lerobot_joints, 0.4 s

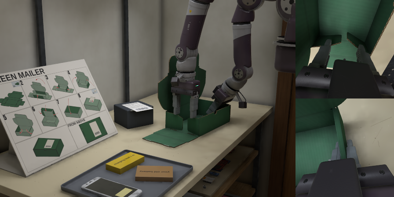R joints -17 63 34 87 15 -39 2, 480 -96 26, 57 0 -82, 0 -100 0, 14. L joints -9 56 25 81 0 18 -81, 464 122 76, 0 0 -100, -100 0 0, 62. Torso joints 881. Base. Camera -278 1191 455, 63 -73 -24, -76 -65 0
{"right_j1.pos": -17.4, "right_j2.pos": 63.5, "right_j3.pos": 33.7, "right_j4.pos": 87.4, "right_j5.pos": 15.4, "right_j6.pos": -39.0, "right_j7.pos": 2.2, "right_grip.pos": 15, "left_j1.pos": -9.4, "left_j2.pos": 55.7, "left_j3.pos": 25.2, "left_j4.pos": 81.1, "left_j5.pos": -0.1, "left_j6.pos": 18.1, "left_j7.pos": -80.6, "left_grip.pos": 66, "t1.pos": 881.4, "forward.pos": 0.0, "left.pos": 0.0, "turn_left.pos": 0.0}

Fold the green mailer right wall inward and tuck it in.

{"right_j1.pos": -17.8, "right_j2.pos": 65.9, "right_j3.pos": 33.7, "right_j4.pos": 85.4, "right_j5.pos": 16.2, "right_j6.pos": -40.3, "right_j7.pos": 1.9, "right_grip.pos": 11, "left_j1.pos": -9.3, "left_j2.pos": 56.2, "left_j3.pos": 25.4, "left_j4.pos": 80.9, "left_j5.pos": -0.1, "left_j6.pos": 17.7, "left_j7.pos": -80.6, "left_grip.pos": 67, "t1.pos": 879.4, "forward.pos": -0.1, "left.pos": 0.1, "turn_left.pos": 0.0}
